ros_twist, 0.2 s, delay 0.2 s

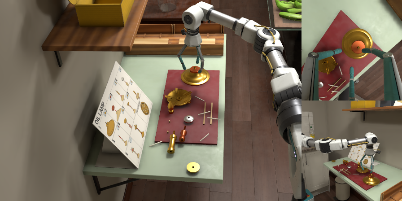R 410 -755 925, 0 0 -100, -99 -12 0, 78, tips 0 -45 199, 39 23 199, -39 22 199. Base. Camera 384 891 2134, 12 -75 -65, -99 -8 -10

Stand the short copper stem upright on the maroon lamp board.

twist: {linear: {x: 0.032, y: 0.268, z: 0.057}, angular: {x: 0.00, y: 0.02, z: 0.87}}
gripper: {position: 0.078}
thumb: {thumb_x: 0.000, thumb_y: 0.000, thumb_z: 0.000}
index: {index_x: 0.000, index_y: 0.000, index_z: 0.000}
middle: {middle_x: 0.000, middle_y: 0.000, middle_z: 0.000}
cmd_vel: {linear: {x: 0.000, y: 0.000}, angular: {z: 0.00}}
